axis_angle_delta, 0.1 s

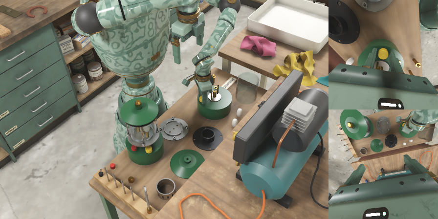R 471 -172 505, 0 0 -100, 0 100 0, 110. L 395 22 92, 0 0 -100, -81 58 0, 36. Base. Camera 1049 -919 1209, -48 50 -72, 77 64 -6

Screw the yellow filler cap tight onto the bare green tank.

right position: 0.0 0.0 0.0
left position: 0.0 0.0 0.1; rotation: 0.00 0.01 1.00 2.0; gripper: 0.0
base: 0.0 0.0 0.0
